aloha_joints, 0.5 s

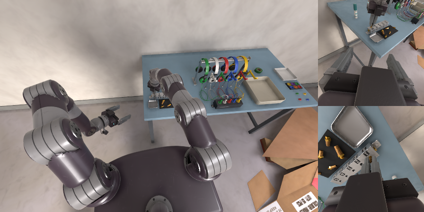R joints -10 75 11 42 0 44 -134, 635 -91 60, 14 2 -99, 58 81 10, 7. L joints 22 41 37 107 -70 -65 -8, 444 138 148, 56 -69 -45, -79 -62 -3, 94. Torso joints 782. Camera 12 -11 844, 53 -10 -84, -18 -98 0
[0.382, 0.720, 0.647, 1.870, -1.228, -1.137, -0.133, 1.00, -0.167, 1.313, 0.187, 0.734, -0.002, 0.761, -2.346, 0.08, 0.782]

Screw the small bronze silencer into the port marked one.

[0.381, 0.719, 0.648, 1.870, -1.226, -1.137, -0.134, 1.00, -0.166, 1.313, 0.190, 0.734, -0.001, 0.756, -1.185, 0.00, 0.782]
